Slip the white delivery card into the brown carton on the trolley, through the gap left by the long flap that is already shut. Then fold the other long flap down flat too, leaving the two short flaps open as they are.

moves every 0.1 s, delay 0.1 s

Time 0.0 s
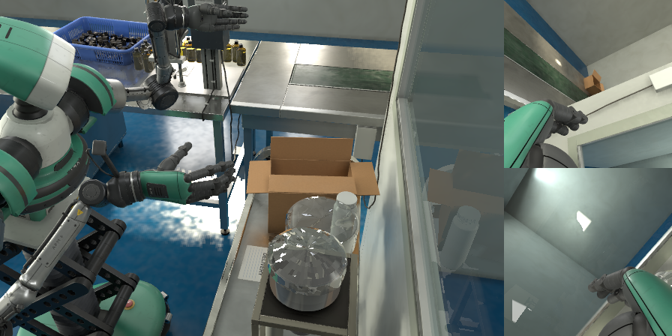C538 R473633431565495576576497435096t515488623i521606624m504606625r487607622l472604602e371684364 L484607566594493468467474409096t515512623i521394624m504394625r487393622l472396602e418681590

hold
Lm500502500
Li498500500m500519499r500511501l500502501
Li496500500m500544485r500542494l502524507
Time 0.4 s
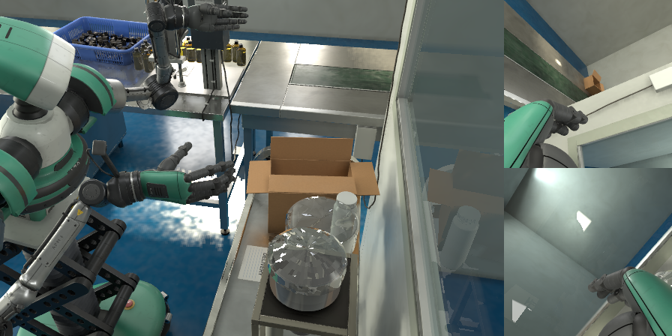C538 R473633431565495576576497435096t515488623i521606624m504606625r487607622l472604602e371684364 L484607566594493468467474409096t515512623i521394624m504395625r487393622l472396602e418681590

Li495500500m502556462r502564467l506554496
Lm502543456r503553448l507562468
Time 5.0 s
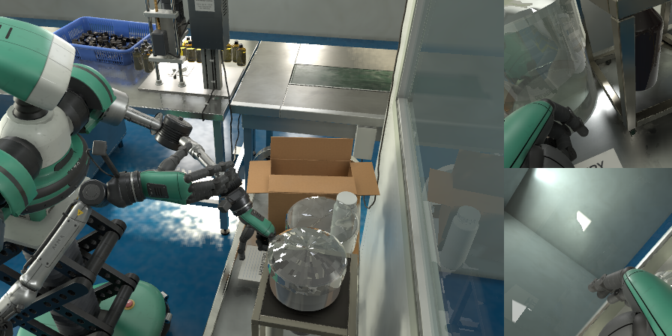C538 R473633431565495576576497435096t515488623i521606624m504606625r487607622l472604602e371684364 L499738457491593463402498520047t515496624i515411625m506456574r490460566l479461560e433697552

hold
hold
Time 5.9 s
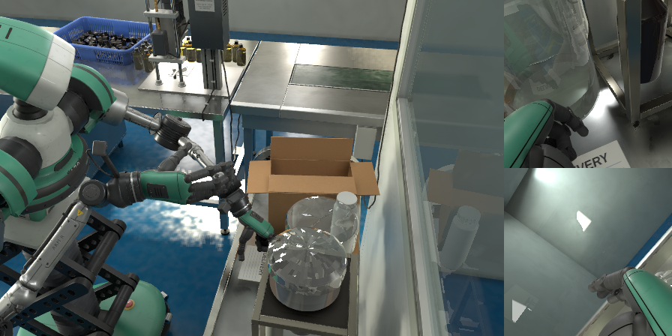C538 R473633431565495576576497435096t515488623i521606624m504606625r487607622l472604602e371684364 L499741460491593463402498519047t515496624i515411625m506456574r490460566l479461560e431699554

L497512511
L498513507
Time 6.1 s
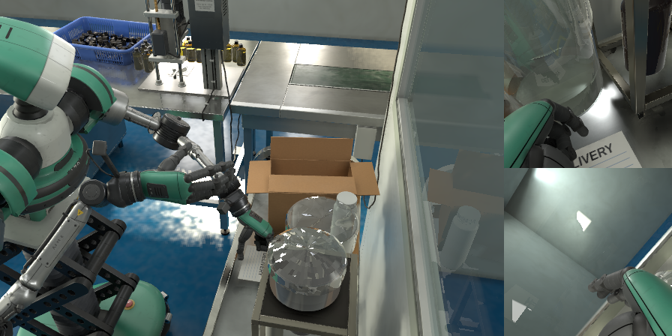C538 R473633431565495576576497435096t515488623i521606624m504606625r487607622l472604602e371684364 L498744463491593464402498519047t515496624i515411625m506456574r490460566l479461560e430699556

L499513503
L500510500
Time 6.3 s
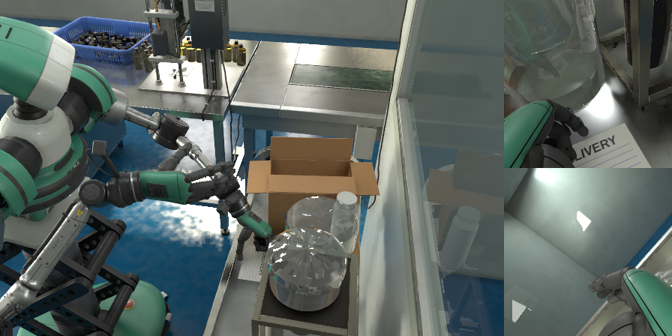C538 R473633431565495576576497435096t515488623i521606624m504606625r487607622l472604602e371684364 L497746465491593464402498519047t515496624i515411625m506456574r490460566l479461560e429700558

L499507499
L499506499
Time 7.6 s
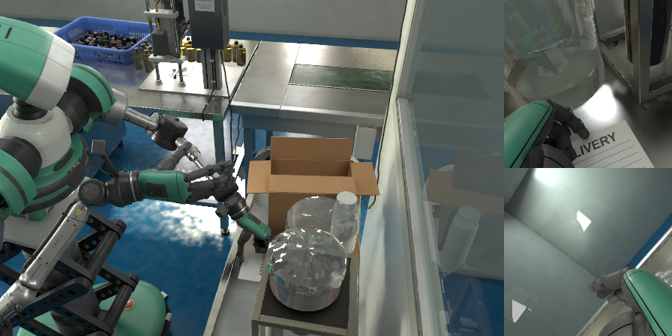C538 R473633431565495576576497435096t515488623i521606624m504606625r487607622l472604602e371684364 L498748465493593463402500519041t516492624i515416625m506456574r490460566l479461560e428701558

Lt499495500
Li500505500m500500499r500500499l500500499
Lt499494500i500507500m500500497r500500497l500500498
Ll500500497
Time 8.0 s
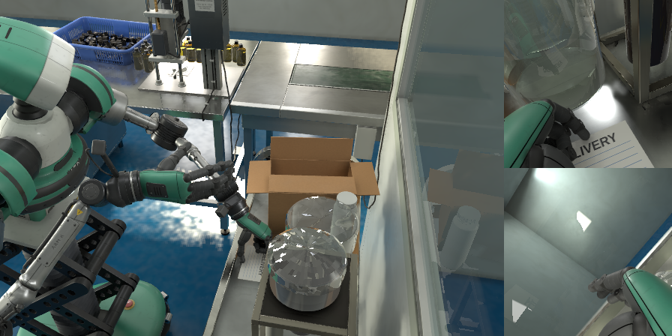C538 R473633431565495576576497435096t515488623i521606624m504606625r487607622l472604602e371684364 L498748465493593463402500519038t516489624i515417625m506456574r490460566l479461560e428701558

Lm500500497r500500497
Lm500500497r500500497l501500497
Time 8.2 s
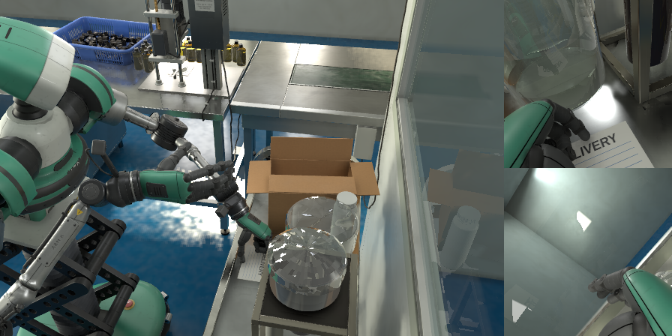C538 R473633431565495576576497435096t515488623i521606624m504606625r487607622l472604602e371684364 L498748465493593463402500519037t516490624i515418625m506456572r490460564l479461558e428701558

L499503500
L499500500m500500497r500499498l500499498
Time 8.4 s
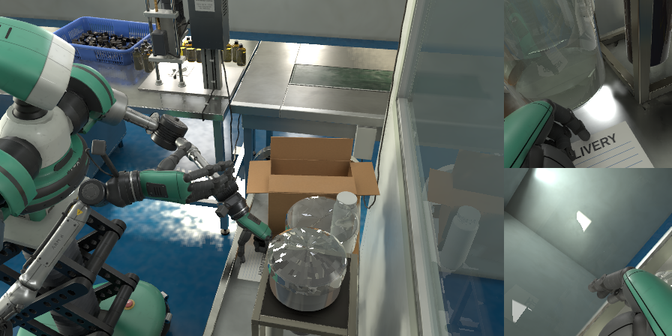C538 R473633431565495576576497435096t515488623i521606624m504606625r487607622l472604602e371684364 L498748465493593463402500519037t516490624i515418625m506456570r490460562l479461556e428701558

L499493500
L499483499501500500500m500500497r500499498l500499499
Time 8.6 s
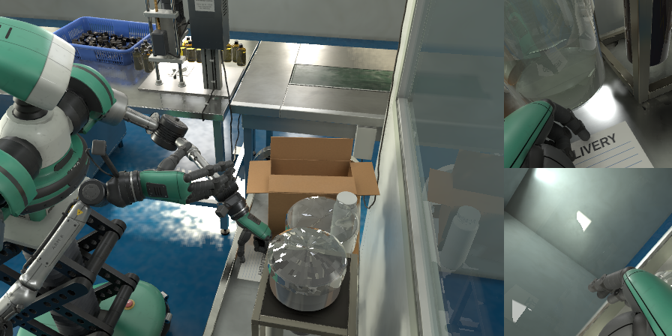C538 R473633431565495576576497435096t515488623i521606624m504606625r487607622l472604602e371684364 L497748465493593464402500519037t516489624i515418625m506456568r490460561l479460555e428701558

L498468498503500499500
L497458497504500499500
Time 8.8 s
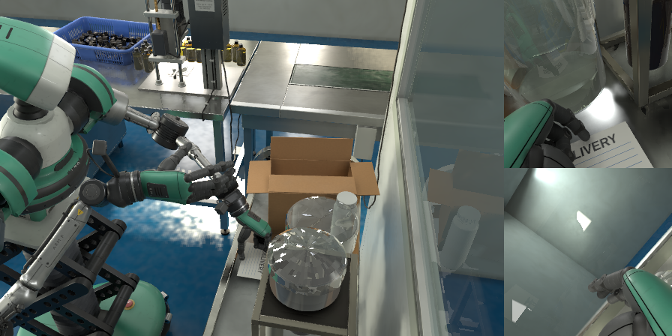C538 R473633431565495576576497435096t515488623i521606624m504606625r487607622l472604602e371684364 L497744465493593464402500519037t516489624i515418625m506456567r490459560l479460554e429700558

L496449496505500499500
L496444495505499498500e516479495
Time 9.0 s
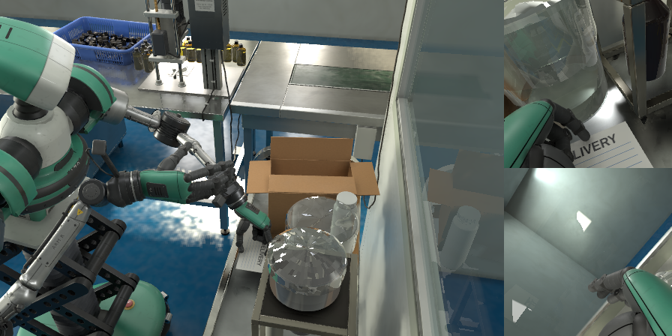C538 R473633431565495576576497435096t515488623i521606624m504606625r487607622l472604602e371684364 L497735464494594467402500519037t516489624i515418625m506456566r490459559l479460554e430698558

L498442498506499497500
L501445502508499497500
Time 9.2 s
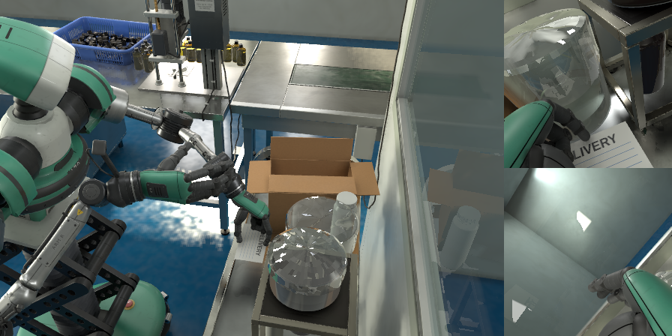C538 R473633431565495576576497435096t515488623i521606624m504606625r487607622l472604602e371684364 L496723463496596471402502518037t516489624i515418625m506456566r490459559l479460554e433694557

L505448509511499497500
R500500500 L509451517513499496500
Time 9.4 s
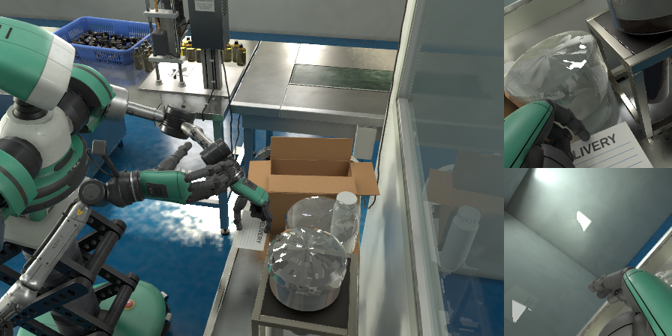C538 R473633431565495576576497435096t515488623i521606624m504606625r487607622l472604602e371684364 L496712464498597476402503518037t516489624i515418625m506456566r490459559l479460554e437689556

L515457526516498495500
L519464532518498494500
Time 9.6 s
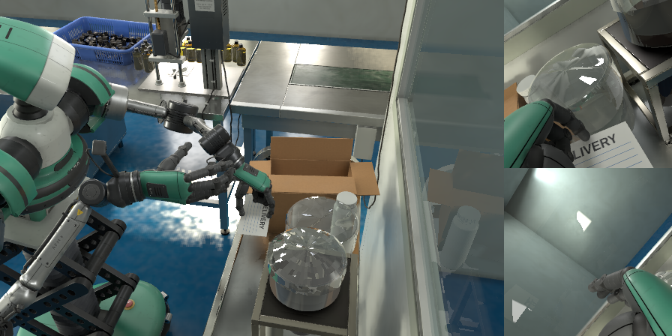C538 R473633431565495576576497435096t515488623i521606624m504606625r487607622l472604602e371684364 L499702469502599486402504517037t516489624i515418625m506456566r490459559l479460554e440684554

L522473536519497493500e508473504
L523480539519497493500e505476507
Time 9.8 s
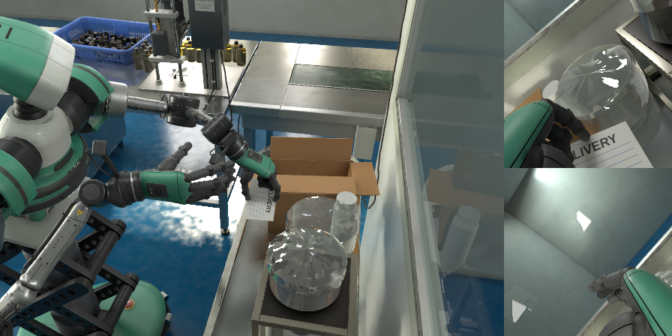C538 R473633431565495576576497435096t515488623i521606624m504606625r487607622l472604602e371684364 L503695476506600499401506516037t516489624i515418625m506456566r490459559l479460554e442679554

L524486541519497493500
L525491541519498493500
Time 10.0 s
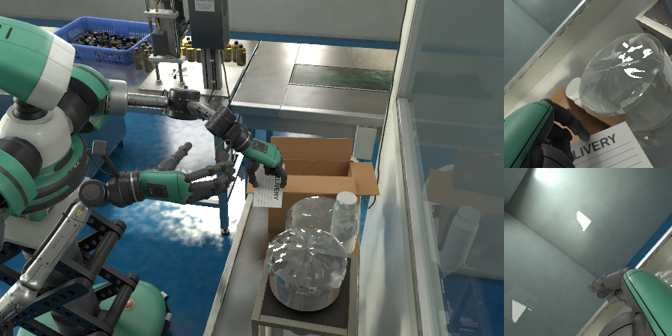C538 R473633431565495576576497435096t515488623i521606624m504606625r487607622l472604602e371684364 L508692485511599512401509515037t516489624i515418625m506456566r490459559l479460554e443673555

L525494542519498493500
L525494542519497493500
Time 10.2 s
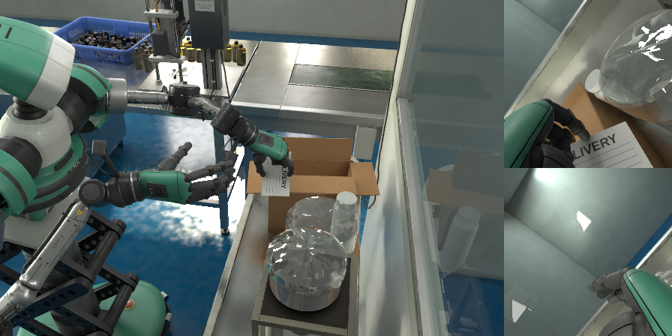C538 R473633431565495576576497435096t515488623i521606624m504606625r487607622l472604602e371684364 L513690494515595526402512515037t516489624i515418625m506456566r490459559l479460554e443671557

L525495542519497493500
L524496541518498493500
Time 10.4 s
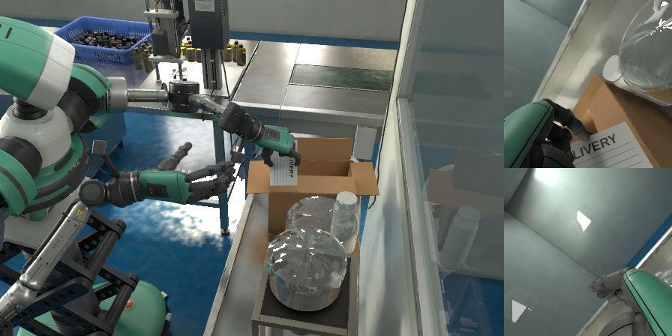C538 R473633431565495576576497435096t515488623i521606624m504606625r487607622l472604602e371684364 L518689503519590538402514514037t516489624i515418625m506456566r490459559l479460554e443669559

L522495537516498494500e498491510
L518496532514498495500
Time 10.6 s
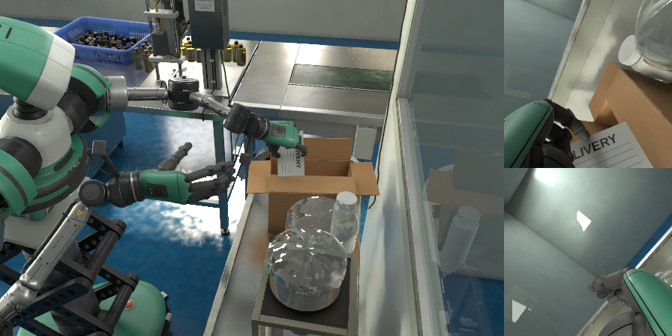C538 R473633431565495576576497435096t515488623i521606624m504606625r487607622l472604602e371684364 L523688512522584549403517515037t516489624i515418625m506456566r490459559l479460554e443668561

L513497523511499496500
L508499515507499497500
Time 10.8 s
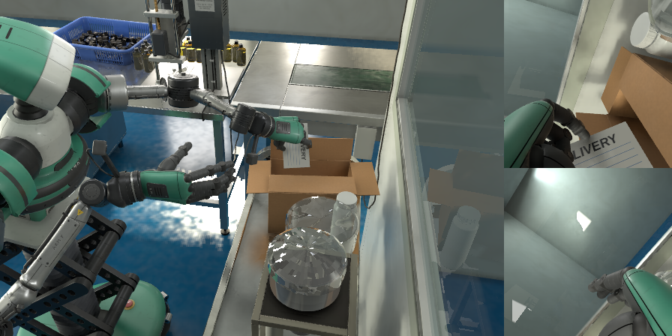C538 R473633431565495576576497435096t515488623i521606624m504606625r487607622l472604602e371684364 L527687518524578558403519515037t516489624i515418625m506456566r490459559l479460554e442666562

L504499507
L502499503501500499500
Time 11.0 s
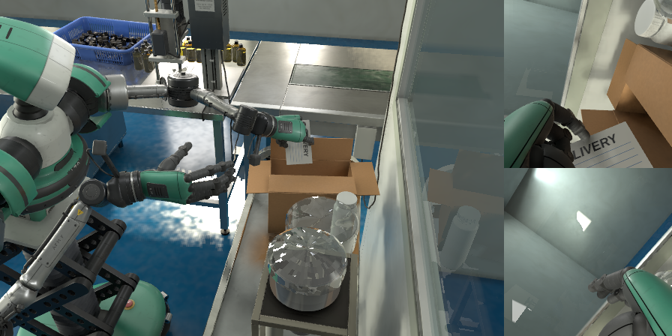C538 R473633431565495576576497435096t515488623i521606624m504606625r487607622l472604602e371684364 L528687521525575561403520515037t516489624i515418625m506456566r490459559l479460554e442665563

L500499500
hold
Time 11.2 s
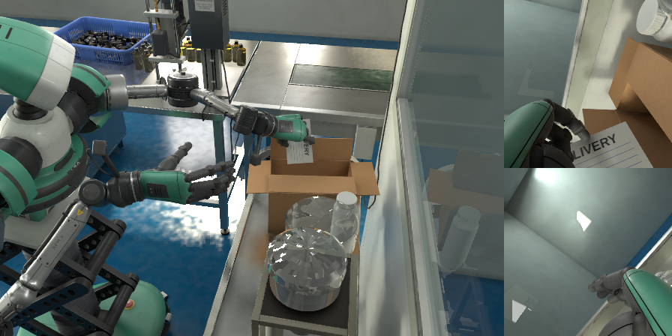C538 R473633431565495576576497435096t515488623i521606624m504606625r487607622l472604602e371684364 L529686521525575561403520515037t516489624i515418625m506456566r490459559l479460554e442665563

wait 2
L500504500
L500510500501500500500
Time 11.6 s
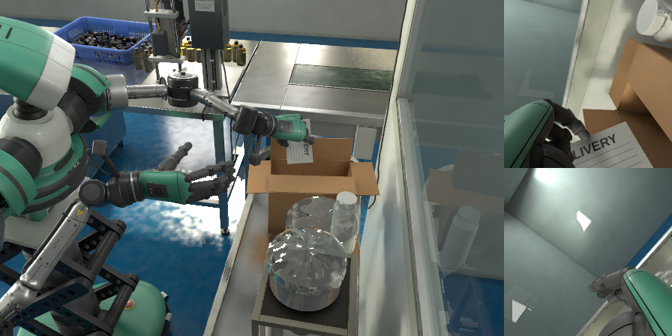C538 R473633431565495576576497435096t515488623i521606624m504606625r487607622l472604602e371684364 L529686521525575561403520516037t516489624i515418625m506456566r490459559l479460554e442665563

L500518501502500499500
L500525501502501499500
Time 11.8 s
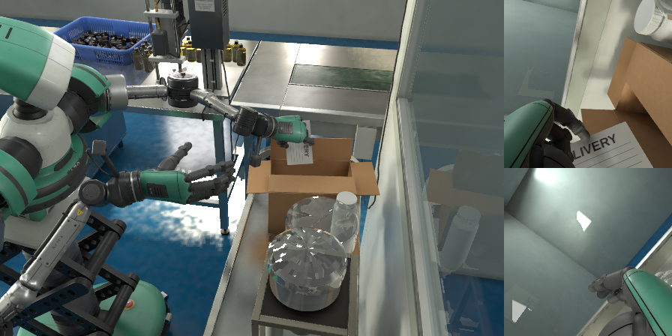C538 R473633431565495576576497435096t515488623i521606624m504606625r487607622l472604602e371684364 L529688521525575561403520516037t516489624i515418625m506456566r490459559l479460554e442666563

L500531500
L501532500500501500500
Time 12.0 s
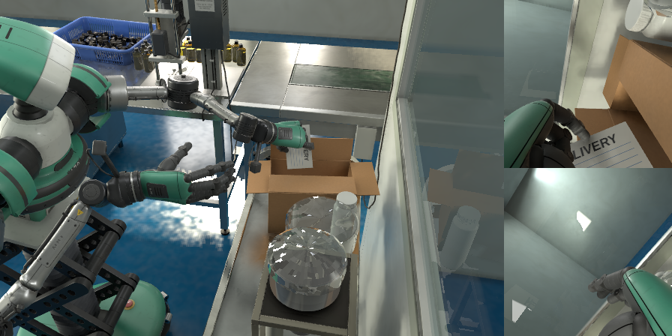C538 R473633431565495576576497435096t515488623i521606624m504606625r487607622l472604602e371684364 L529693521526574562404521516037t516489624i515418625m506456566r490459559l479460554e442668563

L500531498498501500500
L500529498496502500500e497508503
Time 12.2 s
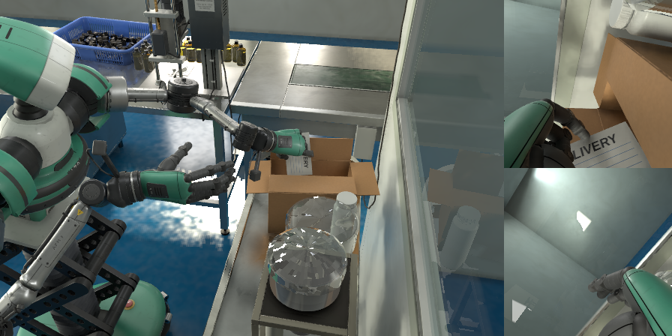C538 R473633431565495576576497435096t515488623i521606624m504606625r487607622l472604602e371684364 L529699521527573562404521517037t516489624i515418625m506456566r490459559l479460554e441671563

L499524498495502500500
L499518499496501501500
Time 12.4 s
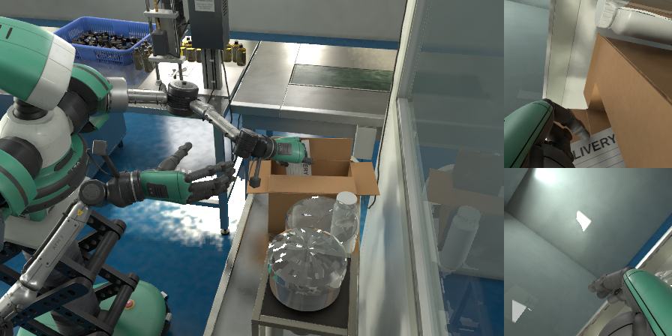C538 R473633431565495576576497435096t515488623i521606624m504606625r487607622l472604602e371684364 L529706520527575560404521518037t516489624i515418625m506456566r490459559l479460554e440673564

L499512498497501501500
L500508498
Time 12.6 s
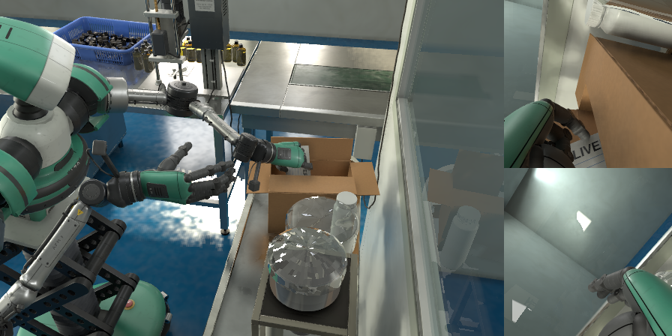C538 R473633431565495576576497435096t515488623i521606624m504606625r487607622l472604602e371684364 L529710520527577558404521518037t516489624i515418625m506456566r490459559l479460554e440674564

L500504499499500500500
L500501500499500500500
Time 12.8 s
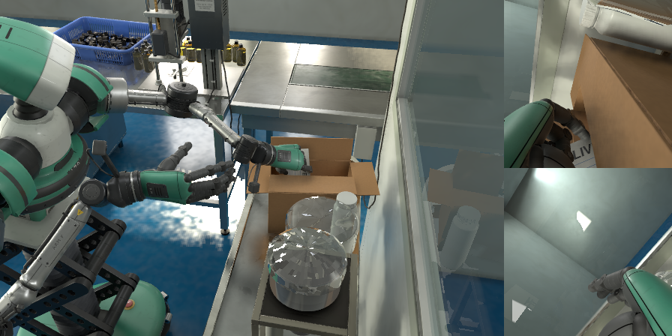C538 R473633431565495576576497435096t515488623i521606624m504606625r487607622l472604602e371684364 L529712520527578557404521518037t516489624i515418625m506456566r490459559l479460554e440675564

L500499500
hold
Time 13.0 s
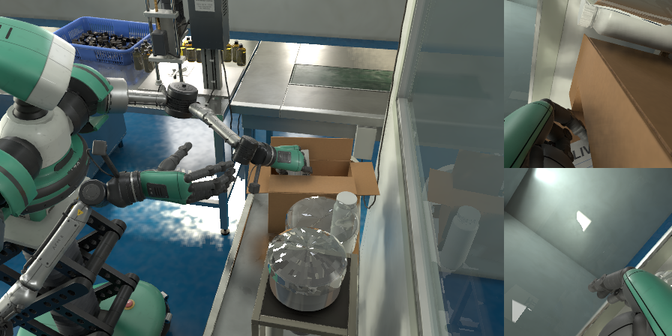C538 R473633431565495576576497435096t515488623i521606624m504606625r487607622l472604602e371684364 L529712520527578556404521518037t516489624i515418625m506456566r490459559l479460554e439675564

hold
hold
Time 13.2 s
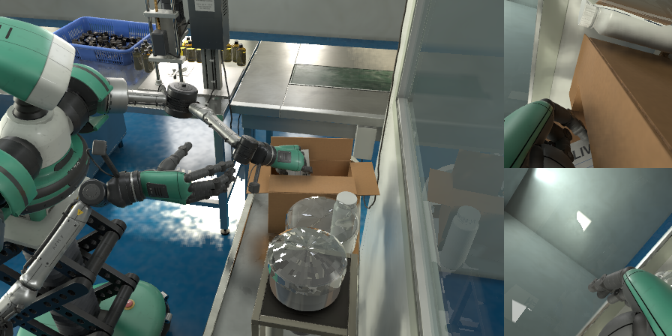C538 R473633431565495576576497435096t515488623i521606624m504606625r487607622l472604602e371684364 L529712520527578556404521518037t516489624i515418625m506456566r490459559l479460554e439675564

Lt500496500i500505500m500500501r500499500
Lt500501500i500499500m500500504r500500502l500500502
Lt500507500i500492500m500500506r500501504
Lt499508500i500490500m500500506r500501503l501502503
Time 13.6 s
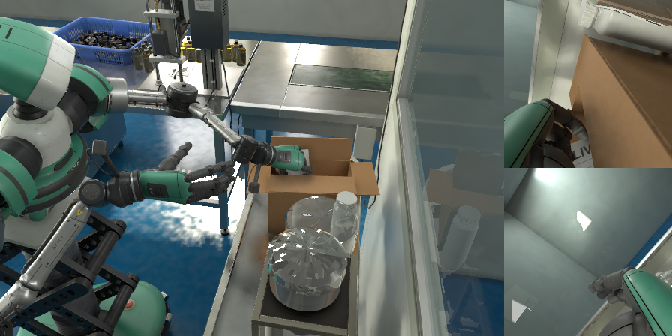C538 R473633431565495576576497435096t515488623i521606624m504606625r487607622l472604602e371684364 L529712520527578556404521518037t516490624i515418625m506456568r490459560l479460555e439675564

Lm500500505r500500502l501502503
Lr500500502
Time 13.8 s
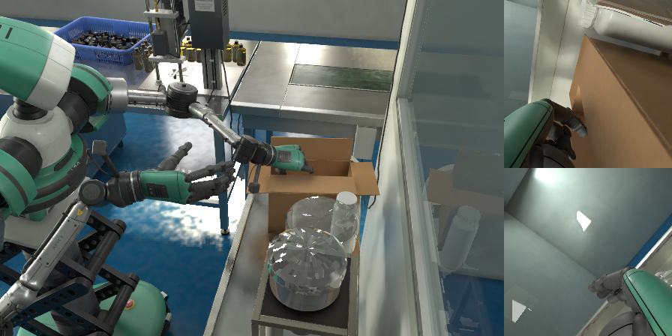C538 R473633431565495576576497435096t515488623i521606624m504606625r487607622l472604602e371684364 L529712520527578556404521518047t515496624i515410625m506456572r490460563l479461557e439675564

Ll500500502
Lt500501500r500500502
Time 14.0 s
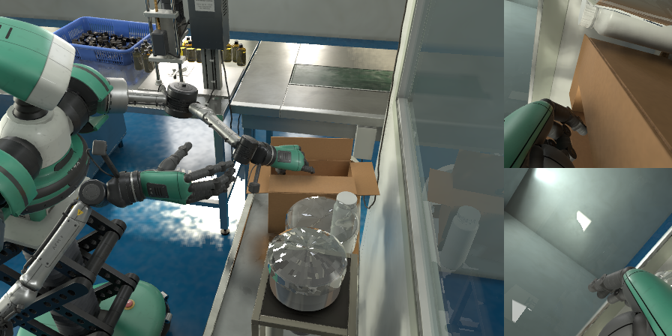C538 R473633431565495576576497435096t515488623i521606624m504606625r487607622l472604602e371684364 L529712520527578556404521518050t515498624i515409625m506456574r490460564l479462558e439675564

L499496500499500500500r500500502
L499490501497501499500
L499481503495501497500
